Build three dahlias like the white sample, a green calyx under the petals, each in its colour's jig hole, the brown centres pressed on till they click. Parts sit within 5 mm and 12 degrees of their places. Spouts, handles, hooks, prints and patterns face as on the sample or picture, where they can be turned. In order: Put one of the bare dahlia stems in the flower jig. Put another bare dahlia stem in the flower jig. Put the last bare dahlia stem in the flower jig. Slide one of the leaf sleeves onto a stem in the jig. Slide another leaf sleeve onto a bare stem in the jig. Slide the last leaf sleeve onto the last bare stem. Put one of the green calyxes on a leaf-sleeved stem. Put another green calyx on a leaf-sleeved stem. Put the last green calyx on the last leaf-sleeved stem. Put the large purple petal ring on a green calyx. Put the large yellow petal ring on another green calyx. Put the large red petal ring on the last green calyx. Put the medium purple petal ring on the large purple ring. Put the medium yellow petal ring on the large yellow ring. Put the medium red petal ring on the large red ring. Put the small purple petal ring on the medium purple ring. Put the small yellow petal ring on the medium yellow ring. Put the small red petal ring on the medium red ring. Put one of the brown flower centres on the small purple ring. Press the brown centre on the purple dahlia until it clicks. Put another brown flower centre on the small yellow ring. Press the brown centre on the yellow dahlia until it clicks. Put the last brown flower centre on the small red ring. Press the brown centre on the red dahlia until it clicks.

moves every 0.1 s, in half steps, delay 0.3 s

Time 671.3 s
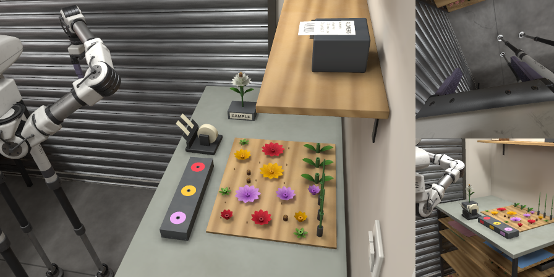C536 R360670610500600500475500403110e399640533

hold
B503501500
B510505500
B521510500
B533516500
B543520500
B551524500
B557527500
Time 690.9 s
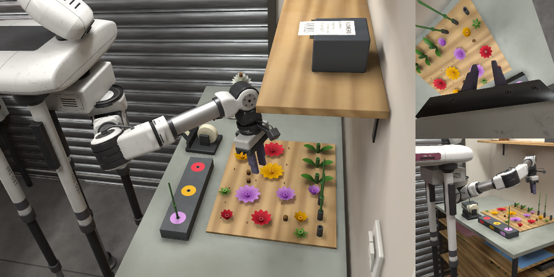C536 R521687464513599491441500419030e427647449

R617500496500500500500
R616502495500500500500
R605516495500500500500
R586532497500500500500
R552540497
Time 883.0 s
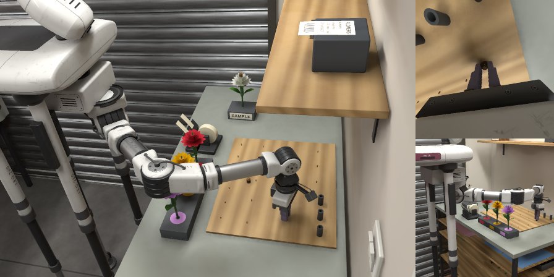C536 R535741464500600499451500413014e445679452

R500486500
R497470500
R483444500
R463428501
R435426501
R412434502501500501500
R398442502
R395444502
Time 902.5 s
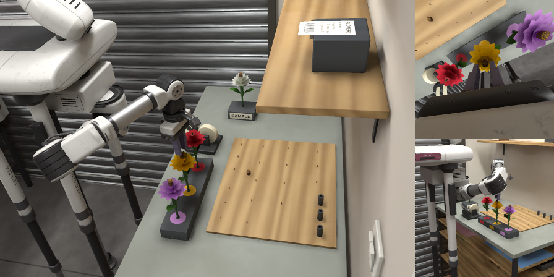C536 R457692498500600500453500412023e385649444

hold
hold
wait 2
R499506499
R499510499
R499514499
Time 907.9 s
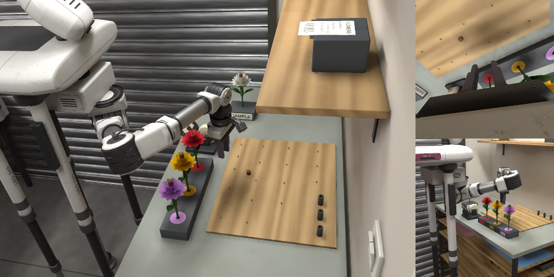C536 R494714514499600500453500412029e434654450

R547578523
R527566512
R511544505
R503520503
R500506500
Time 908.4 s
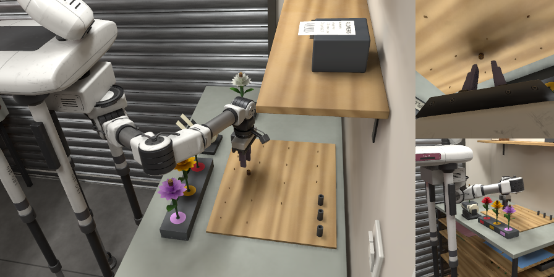C536 R510734521500600500453500412029e449664456

hold
hold
R500500500
hold
hold
R500502500
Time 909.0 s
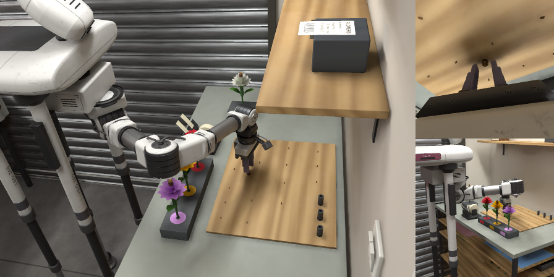C536 R511738522500600500453500412029e450665456

R500506500
R500508500
R500510500
R500510500
R500510500
R500510500
R500508500
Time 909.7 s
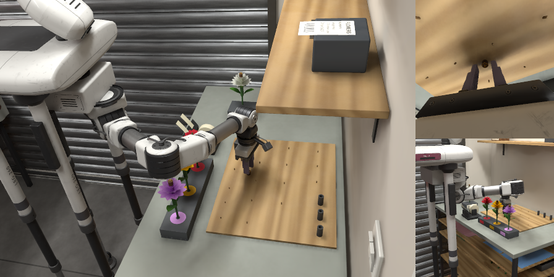C536 R511740522500600500453500412029e450666456

R500506500
hold
hold
R500500500500498500471
hold
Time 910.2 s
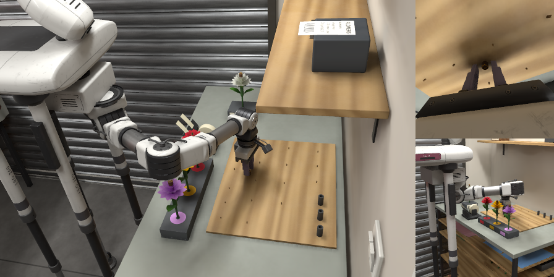C536 R511742522500600500453500412029e450667456

hold
hold
hold
hold
hold
hold
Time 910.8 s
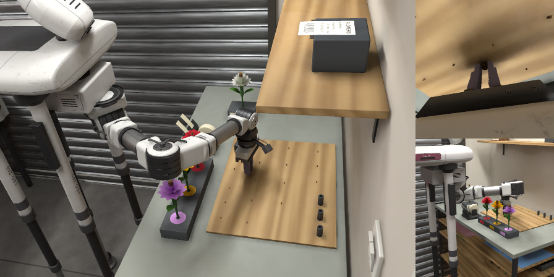C536 R511742522500600500454500411014e450667456

R500488500
R499474499
R494448500
R486428500
R469412504
R453408505
R442410506
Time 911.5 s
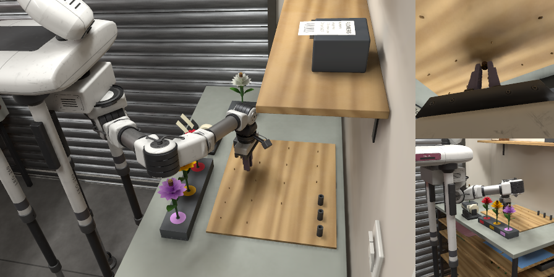C536 R510732522500600500454500411014e448662456

R438412507
R434416509
R428418509
R424424510
R420428509
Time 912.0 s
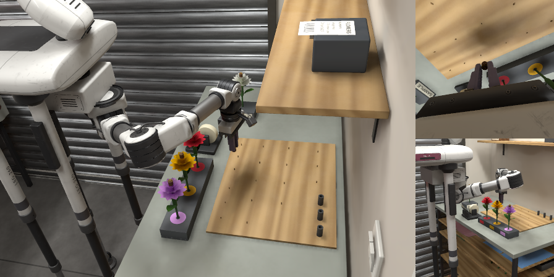C536 R496710524501600500454500411014e438650453

R415436510
R413444510
R413460510
R421478510
R449502507
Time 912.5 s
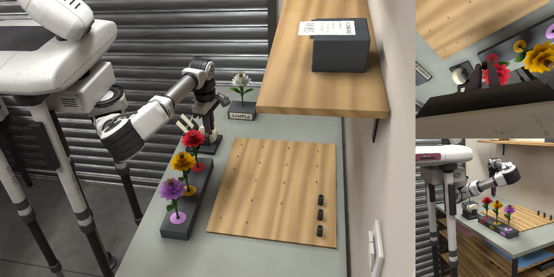C536 R475692527501600500454500411014e426642451

R477518503
hold
R500508500501500501500
hold
hold
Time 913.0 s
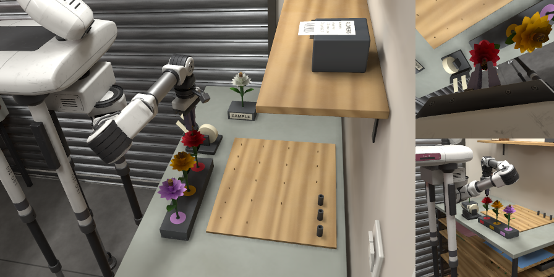C536 R464692528500600500454500411014e421642449

hold
R501502501
R501506501
R500510500
R501512499e497498500
R501512499
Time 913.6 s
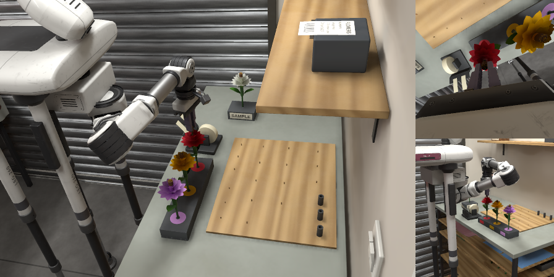C536 R464692528500600501454500411014e421643449

R501512499
R503508500
hold
R500500500
hold
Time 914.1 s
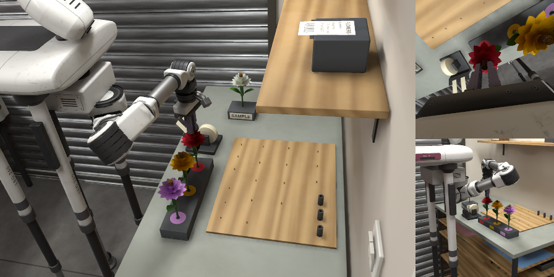C536 R464695528500600501454500411014e421643449

hold
hold
R500500500500500500510
R500500500500500500509
hold
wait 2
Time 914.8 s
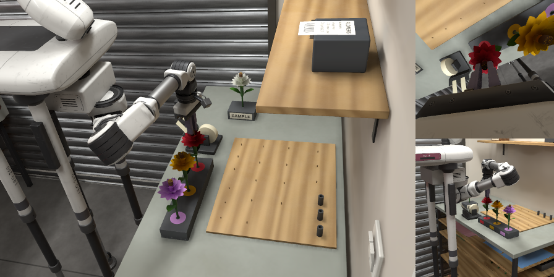C536 R464695528500600501454500411014e421643449

R500496500
R500490500
R500486500
R500486500499498499500
R500490500
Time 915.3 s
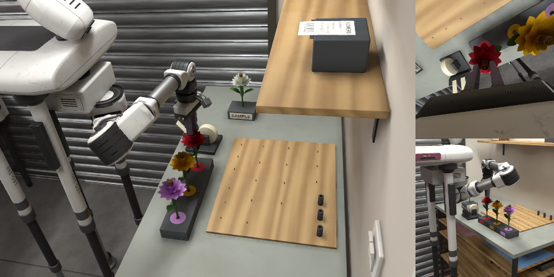C536 R464694528500600501454500411023e421643449

hold
hold
R500500500500500500477
hold
hold
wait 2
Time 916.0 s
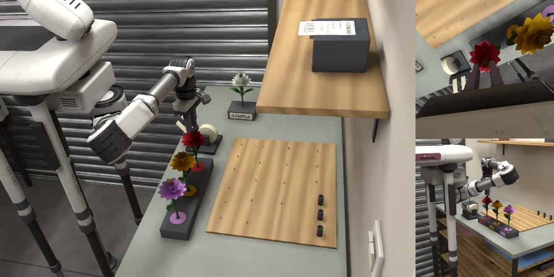C536 R464692528500600500455500411023e421642449

hold
hold
hold
R500506500
R500510500
R500514500
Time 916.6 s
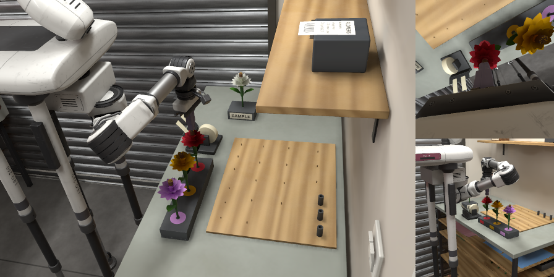C536 R464692528500600500455500411000e421642449

R500516500
R499518501
R500522500
R500522500
hold
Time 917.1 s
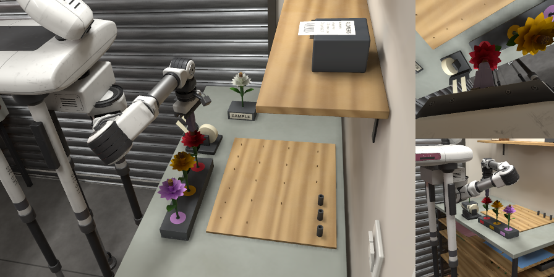C536 R464694528501600500455500411000e421643449

hold
R500514500
R501506499
R504504501
R507502501
R509502503
R509502503e517512500
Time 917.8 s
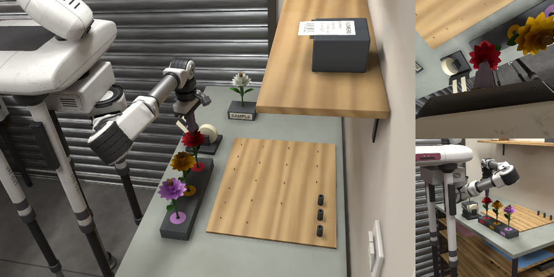C536 R465694528501600500455500411000e421643449

R507502501e516514498
Re510512498
R499502499e506514497
R496502499e506520494
R493502496
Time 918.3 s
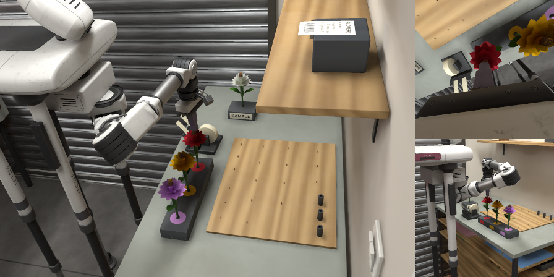C536 R466694529500600500455500411000e424644449

R491502495
R490502496
R493502496
hold
R499502499
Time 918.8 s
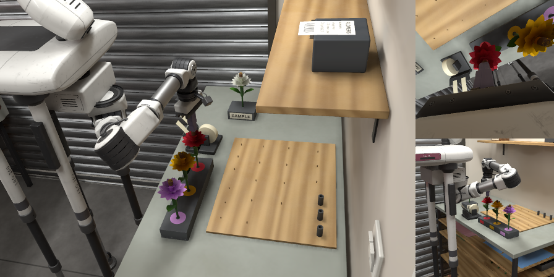C536 R465694528500600500455500411000e423647448

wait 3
R500500500
R500496500
R500492500
R500492500
R500494500
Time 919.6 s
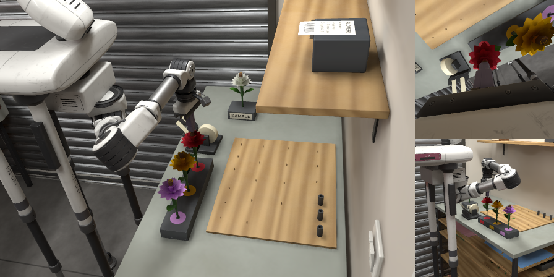C536 R464694527500600500455500411000e423647448

hold
hold
hold
hold
hold
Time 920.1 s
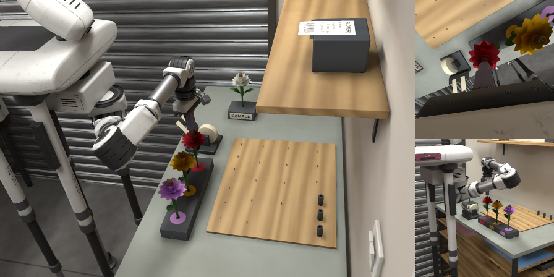C536 R464692527500600500455500411000e423647448

hold
hold
hold
R500492500
R500478500500500500540
R500456500500500500540
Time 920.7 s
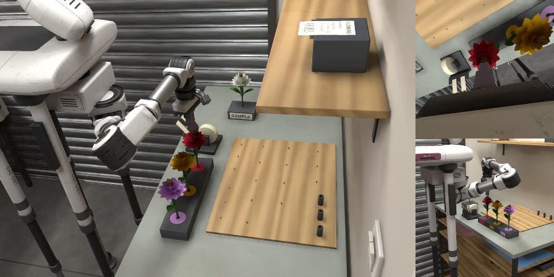C536 R464692527500600500455500411000e423647448

R500440500500500500540
R500430500500500500540
R501430501500500500540
R501446501500500500540
R501466501500500500532
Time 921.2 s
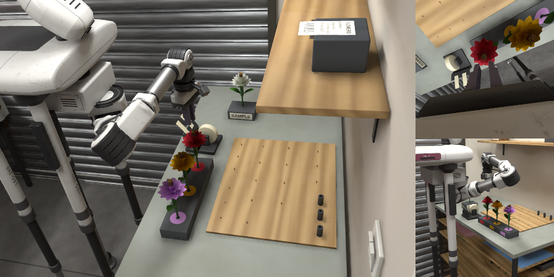C536 R464681527500600500455500411033e422643449

R499486501
R500496500
hold
hold
hold
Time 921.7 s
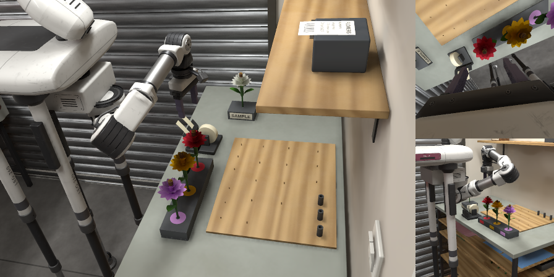C536 R464673528501600500455501411080e423640451

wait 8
R500508500500500500460
R500520500500500500460e497504497
R503542500500500500460e498512493
R504558498500498500460e501522490
R504570498500498500460e505530489
R504568498500500500460e504528490
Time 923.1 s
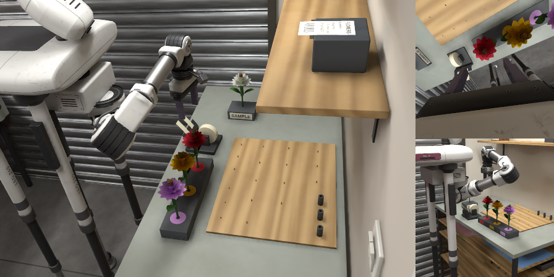C536 R464676528501600500455500411070e423641450

R501550499500500500460e503522491
R500532500e501512496
R500518500
R500512500
R500510500
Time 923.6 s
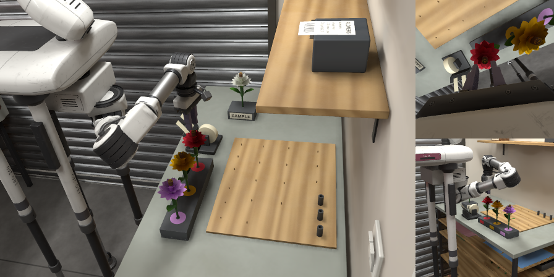C536 R465690527500600500455500410013e424647448

R500510500
R500510500
R500508500
hold
hold
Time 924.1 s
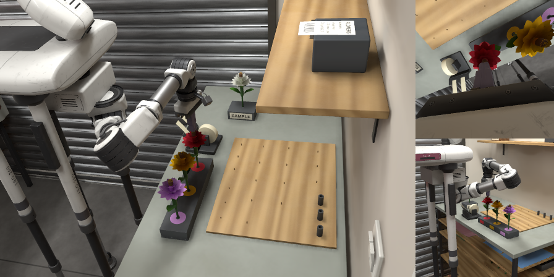C536 R465694527500600500456500410000e424648448

hold
R500504497
R501504496
R501504493
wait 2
R499504501
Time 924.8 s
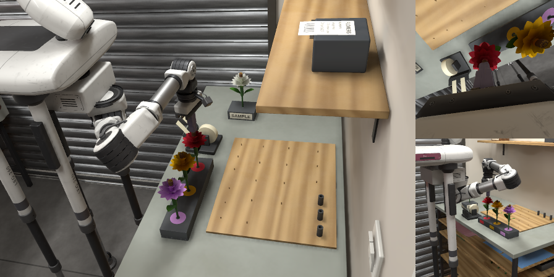C536 R465694527501600500456500410000e423648447

R497504506
R495504509
R495504509
R495504509
R496504507
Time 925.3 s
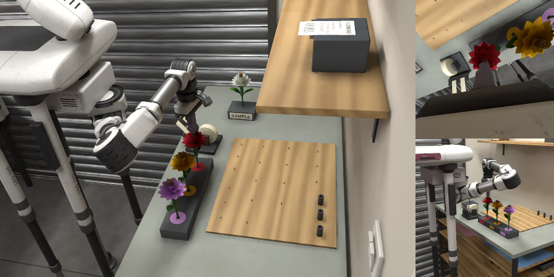C536 R465694527501600500455500410000e424648448

R496504504
hold
hold
hold
R500500500
